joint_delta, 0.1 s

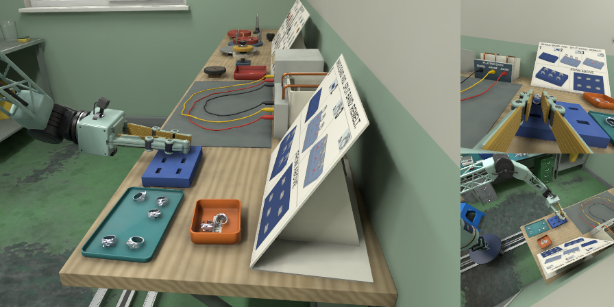R joints 2 77 61 -87 82 -42, 1025 -374 899, 2 -99 -15, -100 -1 0, 24. Torso joints 144. Base. Camera 172 -602 1295, 89 11 -44, 11 -99 -2

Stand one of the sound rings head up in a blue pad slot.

R500502498501500501496
